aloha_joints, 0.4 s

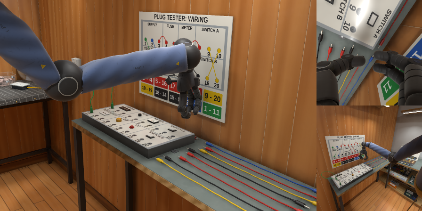R joints 40 -3 3 61 -67 -98 32, 961 -145 122, 13 -5 -99, 83 55 8, 16, tips 0 -20 158, 15 18 160, -15 19 160. Torso joints 929. Base. Camera 244 -1148 546, 47 83 -30, 87 -49 1
[0.698, -0.054, 0.060, 1.072, -1.165, -1.716, 0.553, 0.10, 0.000, -0.020, 0.158, 0.015, 0.018, 0.160, -0.015, 0.019, 0.160, 0.929, 0.000, 0.000, 0.000]

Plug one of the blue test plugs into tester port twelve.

[0.762, 0.030, -0.009, 0.957, -1.250, -1.593, 0.052, 0.10, 0.000, -0.020, 0.158, 0.015, 0.018, 0.160, -0.015, 0.019, 0.160, 0.928, 0.000, 0.000, 0.000]
